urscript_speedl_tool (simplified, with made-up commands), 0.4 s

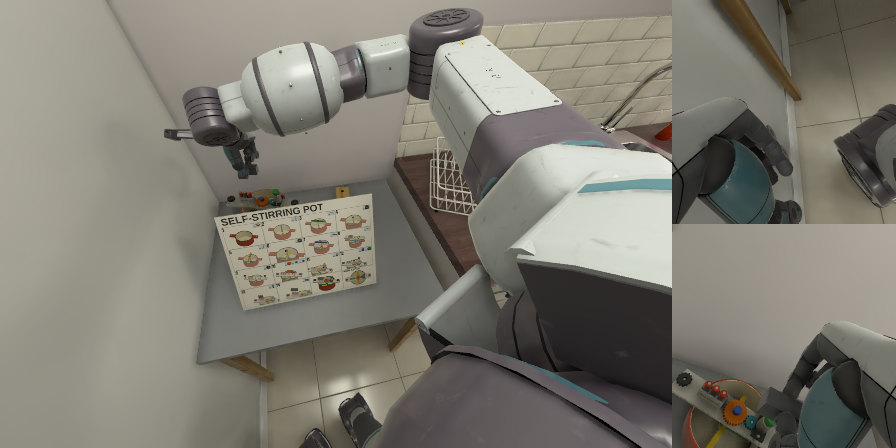R -258 439 563, 0 100 3, 4 -3 100, 6, tips 24 38 133, 27 74 135, 9 55 79. L -201 974 -177, 27 89 -36, 53 -45 -72, 30, tips 21 -33 153, 30 -83 154, 6 -83 155. Base. Head -36 51. Camera 1534, 0 78 63, 100 0 0

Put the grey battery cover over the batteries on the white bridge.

right: speedl(in_tool([0.102, 0.096, 0.180, 0.01, 0.00, 0.24]), a=5)
right: rq_move(255)
right: set_thumb([0.000, 0.000, 0.000])
right: set_index([0.000, 0.000, 0.000])
right: set_middle([0.000, 0.000, 0.000])
left: speedl(in_tool([0.000, 0.000, 0.000, 0.00, 0.00, 0.00]), a=5)
left: rq_move(191)
left: set_thumb([0.000, 0.000, 0.000])
left: set_index([0.000, 0.000, 0.000])
left: set_middle([0.000, 0.000, 0.000])
set_base([0.000, 0.000, 0.000])
set_head([0.00, 0.00])
